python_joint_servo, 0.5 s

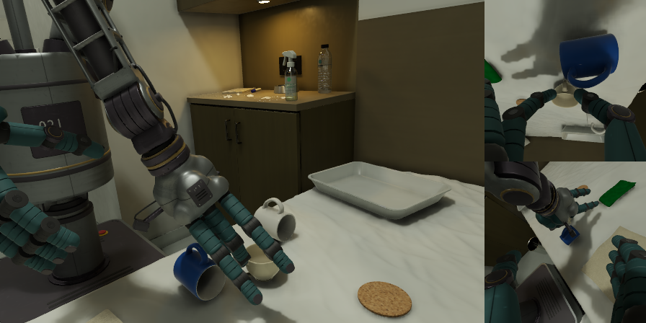R joints 22 49 0 116 66 32 -38, 603 -87 758, 18 73 -66, 72 -56 -41, 202, tips 0 -119 232, 37 116 235, 0 116 235, -37 116 235. L joints -35 87 -39 91 -12 17 26, 703 166 571, 15 40 -90, -98 21 -7, 39, tips 0 35 232, 37 -161 209, 0 -32 234, -37 -164 207. Torso joints 49. Camera 1203 -207 952, -73 62 -29, 66 75 -7
right.servo_j([0.377, 0.863, 0.001, 2.024, 1.152, 0.562, -0.668])
right.gripper.move(0.202)
right.move_thumb(0.000, -0.119, 0.232)
right.move_index(0.037, 0.116, 0.235)
right.move_middle(0.000, 0.116, 0.235)
right.move_ring(-0.037, 0.116, 0.235)
left.servo_j([-0.611, 1.510, -0.689, 1.586, -0.206, 0.305, 0.454])
left.gripper.move(0.039)
left.move_thumb(0.000, 0.035, 0.232)
left.move_index(0.037, -0.161, 0.209)
left.move_middle(0.000, -0.032, 0.234)
left.move_ring(-0.037, -0.164, 0.207)
torso.move(0.049)

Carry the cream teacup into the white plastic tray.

right.servo_j([0.377, 0.863, 0.001, 2.023, 1.150, 0.564, -0.667])
left.servo_j([-0.571, 1.570, -0.692, 1.535, -0.204, 0.276, 0.459])
left.gripper.move(0.028)
left.move_thumb(0.000, 0.029, 0.231)
left.move_index(0.037, -0.164, 0.206)
left.move_middle(0.000, -0.025, 0.233)
left.move_ring(-0.037, -0.164, 0.206)
